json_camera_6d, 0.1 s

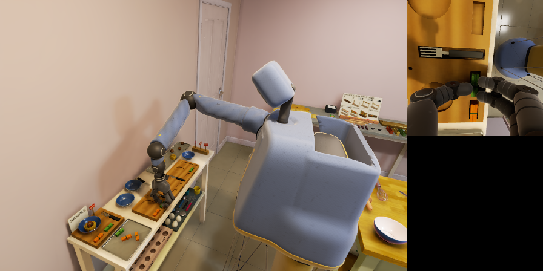R -239 400 1297, 1 90 44, 91 17 -37, 7, tips 0 -16 158, 15 14 160, -15 14 160. Base. Camera 994, 5 -89 -46
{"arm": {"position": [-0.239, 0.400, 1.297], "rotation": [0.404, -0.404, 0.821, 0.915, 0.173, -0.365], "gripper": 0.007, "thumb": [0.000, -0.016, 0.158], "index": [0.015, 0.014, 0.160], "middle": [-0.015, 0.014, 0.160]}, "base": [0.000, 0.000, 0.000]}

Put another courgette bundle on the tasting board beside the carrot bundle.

{"arm": {"position": [-0.239, 0.402, 1.298], "rotation": [0.404, -0.403, 0.821, 0.915, 0.174, -0.365], "gripper": 0.008, "thumb": [0.000, -0.017, 0.158], "index": [0.015, 0.015, 0.160], "middle": [-0.015, 0.015, 0.160]}, "base": [0.000, 0.000, 0.000]}
